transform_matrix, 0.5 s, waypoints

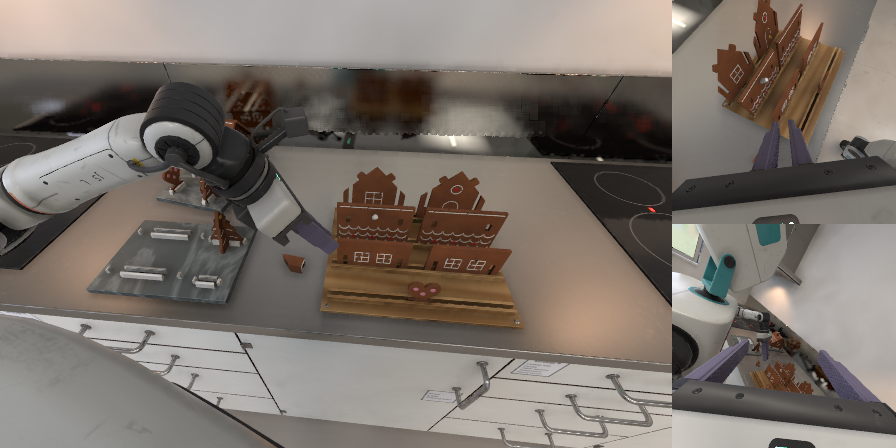R 233 -238 414, 36 93 -7, 88 -32 35, 128. L 413 182 117, 40 -34 -85, -60 -80 3, 17. Base. Head 25 44. Camera 144 35 455, 64 31 -70, 43 -90 0
right matrix: -0.304 0.880 0.365 0.233 0.191 -0.319 0.928 -0.238 0.933 0.352 -0.071 0.414; gripper: 0.128
left matrix: 0.693 -0.597 0.405 0.413 -0.495 -0.802 -0.335 0.182 0.525 0.032 -0.851 0.117; gripper: 0.017
base: 0.000 0.000 0.000
head: 0.443 0.777

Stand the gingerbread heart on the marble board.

right matrix: -0.304 0.880 0.364 0.234 0.190 -0.319 0.929 -0.238 0.933 0.352 -0.070 0.414
left matrix: 0.287 -0.938 0.193 0.432 -0.766 -0.346 -0.541 0.040 0.575 0.007 -0.818 0.087
head: 0.442 0.775
